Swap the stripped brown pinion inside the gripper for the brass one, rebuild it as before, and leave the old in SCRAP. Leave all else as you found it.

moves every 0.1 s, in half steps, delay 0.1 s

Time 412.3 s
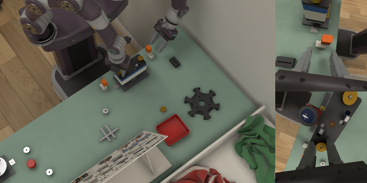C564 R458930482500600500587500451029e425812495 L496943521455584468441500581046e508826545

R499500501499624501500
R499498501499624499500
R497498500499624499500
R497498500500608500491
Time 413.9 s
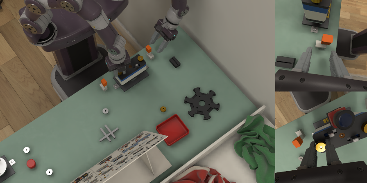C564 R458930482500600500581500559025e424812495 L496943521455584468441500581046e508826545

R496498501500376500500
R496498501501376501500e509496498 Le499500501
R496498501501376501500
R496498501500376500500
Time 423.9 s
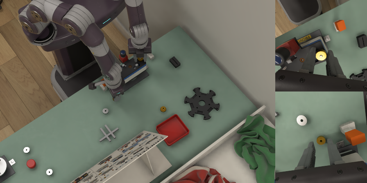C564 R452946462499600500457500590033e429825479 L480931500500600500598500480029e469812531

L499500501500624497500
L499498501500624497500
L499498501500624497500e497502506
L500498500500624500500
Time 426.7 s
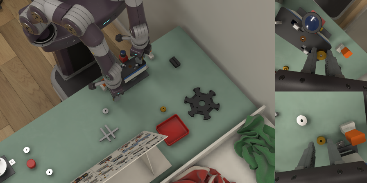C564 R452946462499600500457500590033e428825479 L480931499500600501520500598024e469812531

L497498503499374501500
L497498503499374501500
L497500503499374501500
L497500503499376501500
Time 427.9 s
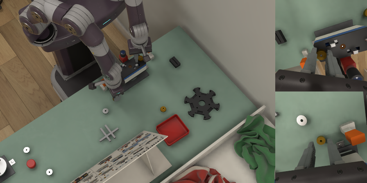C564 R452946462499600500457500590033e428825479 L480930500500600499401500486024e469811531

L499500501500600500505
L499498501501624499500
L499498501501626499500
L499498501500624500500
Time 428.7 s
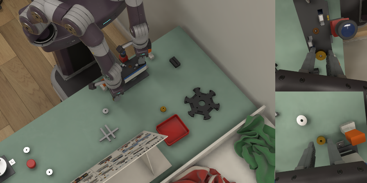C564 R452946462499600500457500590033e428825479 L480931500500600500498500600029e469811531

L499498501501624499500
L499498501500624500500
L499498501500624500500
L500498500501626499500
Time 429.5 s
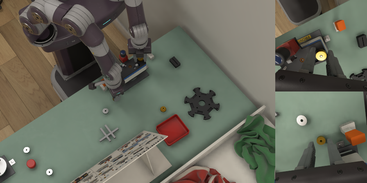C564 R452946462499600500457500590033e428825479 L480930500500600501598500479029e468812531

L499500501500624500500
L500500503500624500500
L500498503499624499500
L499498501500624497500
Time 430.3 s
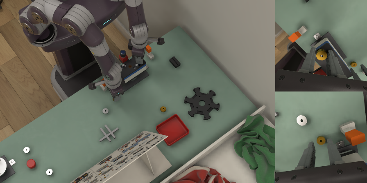C564 R452946462499600500457500590033e428825479 L480931500500600500458500409029e469811531

L499498501499608499490
L499498501500526500500
L499498501500434500500
L499498501499384501500
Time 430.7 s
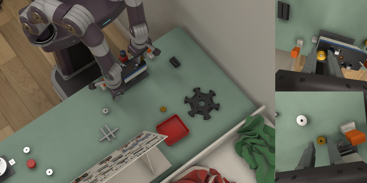C564 R452946462499600500457500590033e428825479 L480931499500600500439500421024e469811531

L499498501499374501494
L500498503499376501500
L500498503499376501500
L500498503500376503500
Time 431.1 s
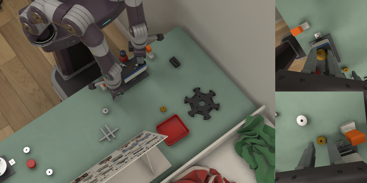C564 R452946462499600500457500590033e428825479 L480931499501600500525499403024e469811531

L500498503500376503500
L500498503501374501500
L497498503500374500500
L497498503500376500500
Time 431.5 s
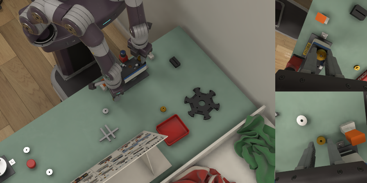C564 R452946462499600500457500590033e428825479 L480930500500600500591500459024e469811530

L499498501499376501500
L499498501499376501500
L499498501500376503500
L499498501500376503500
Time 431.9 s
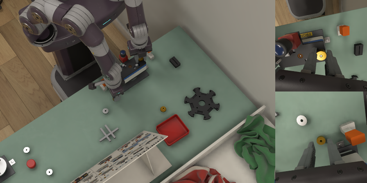C564 R452946462499600500457500590033e428825479 L480930500500600501589499546024e469811530

L499498501499376501500
L499498501499374501500
L499498501499376501500
L499498501499376501500
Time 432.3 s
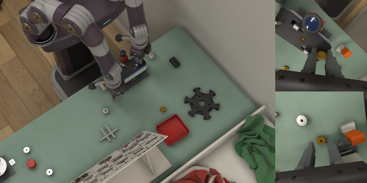C564 R452946462499600500457500590033e428825479 L480930499500600501520499598024e469811530

L499498501499376501500
L499498501499374501500
L499498501499376501500
L499498501499376501500
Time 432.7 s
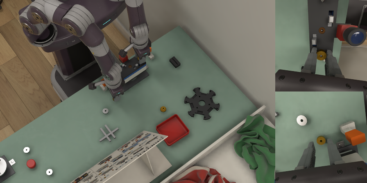C564 R452946462499600500457500590033e428825479 L480930499499600500435499576024e469811530

L500498503499376501500
L500498503500376500500
L498498504500392500510
L497498503500476500505
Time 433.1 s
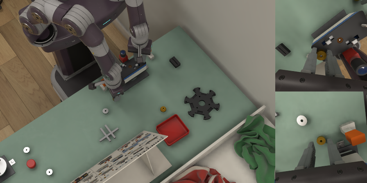C564 R452946462499600500457500590033e428825479 L480930499500600500400500501026e469811530

L497498503500566500500
L500498500500616497500
L500498500500624497500
L499498501501624499500
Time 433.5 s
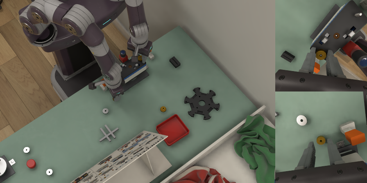C564 R452946462499600500457500590033e428825479 L480930500500600500421500561029e469811530

L499498501500624500500
L499500501500626500500
L499500501500624500500
L499498501501624499500
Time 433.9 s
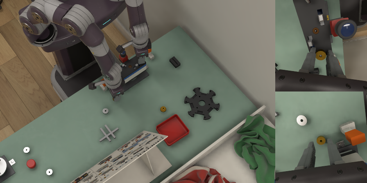C564 R452946462499600500457500590033e428825479 L480930500499600500498500600029e469811530

L500498500500624497500
L499498501499624499500
L499498501500624500500
L499498501501626499500
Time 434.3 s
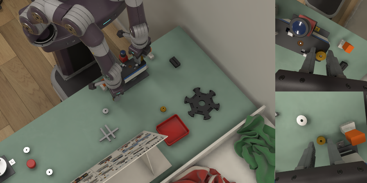C564 R452946462499600500457500590033e428825479 L480930500500600500577500564029e469811530

L499498501500624497500
L499498501500624497500
L499498501501624499500
L499500501501624499500
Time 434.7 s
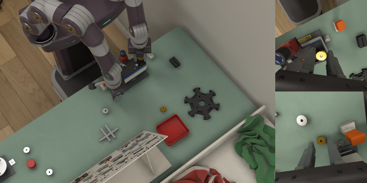C564 R452946462499600500457500590033e428825479 L480930500500600500598500479029e469811530

L500500500500624500500
L500498503500624500500
L500498503500624497500
L499498501500626497500
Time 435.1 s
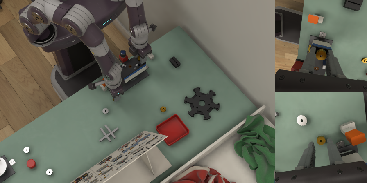C564 R452946462499600500457500590033e428825479 L480930500500600500545500411029e469810530

L499500501500624497500
L499500501500624500500
L499498501500624500500
L499498501499624499500
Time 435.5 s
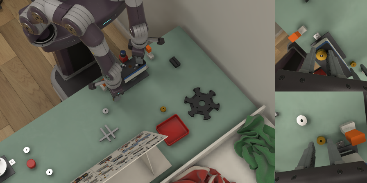C564 R452946462499600500457500590033e428825479 L480930500500600500458500409029e469810530

L499498501499616499500
L499498501501574499500
L500498500500530500500
hold
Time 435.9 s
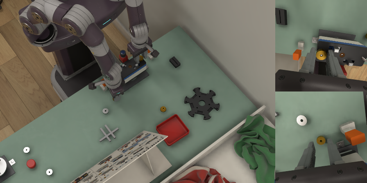C564 R452946462499600500457500590033e428825479 L480930500500600500416500446029e469810530

hold
L499498501500448500491
L499498501500398500500
L499498501500376500500
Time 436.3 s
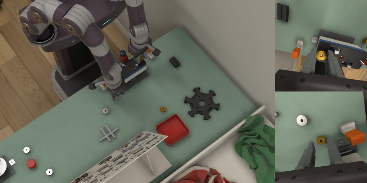C564 R452946462499600500457500590033e428825479 L480930499500600499439500420024e469810530

L499498501500376500500
L497498503499376501500
L497498503499376501494
L497498503500376503500
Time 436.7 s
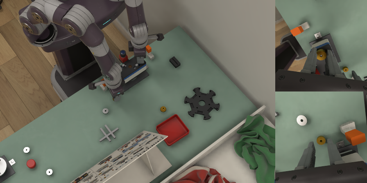C564 R452946462499600500457500590033e428825479 L480930499501600500525499403024e469810530

L497498503500376503500
L497498503500374503500
L497498503501376501500
L497498503501376501500
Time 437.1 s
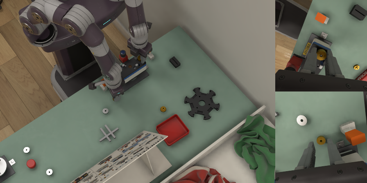C564 R452946462499600500457500590033e428825479 L480930499501600500591499459024e469810530

L497498503500376503500
L497498503499376501500
L499498501499376501500
L499500501500376503500
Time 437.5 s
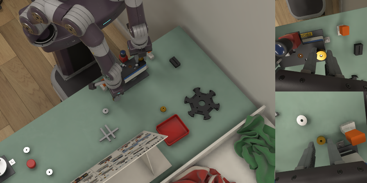C564 R452946462499600500457500590033e428825479 L480930499501600501589499545024e469810529

L497500503500374503500
L499500501499374501500
L499500501499376501500
L499500501499378501500
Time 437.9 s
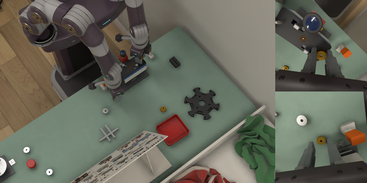C564 R452946462499600500457500590033e428825479 L480930499500600501520499598024e469810529

L499498501499376501500
L499500501499376501500
L499500501499374501500
L499500501499374501500
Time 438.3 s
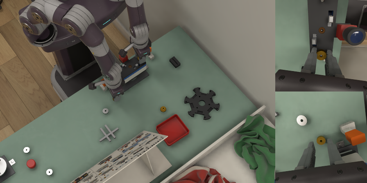C564 R452946462499600500457500590033e428825479 L480930499499600500436499577024e469810529

L499500501500374500500
L499498501500376500500
L497498503500392500510
L497500503500476500505
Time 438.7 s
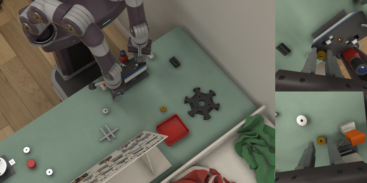C564 R452946462499600500457500590033e428825479 L480930500500600500400500501034e469810529

L499498501500566500500
L499498501500614500500
L499498501499624499500
L499498501499626499500
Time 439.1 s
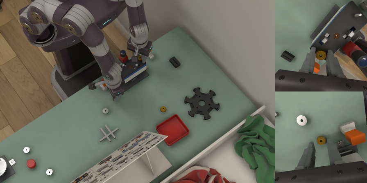C564 R452946462499600500457500590033e428825479 L480930500499600500420500560029e469810529

L499498501501626499500
L500498500501624499500
L499500501501624499500
L500500503500624500500
